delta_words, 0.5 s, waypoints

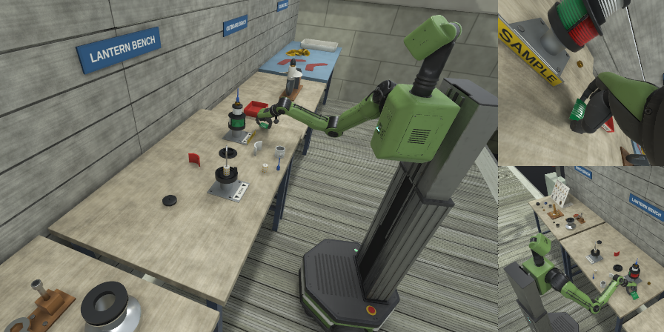R 126 740 1401, 10 91 40, -89 -10 45, 30, tips 15 16 124, 16 77 125, 6 45 63, -10 42 56. Base. Camera 778, 3 59 80, 100 -5 0

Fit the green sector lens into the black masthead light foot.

R right 10 up 16 away 1 tipnear 6 cw 13 tipleft 15 close 15t501509499i501491499m500500500r500499500
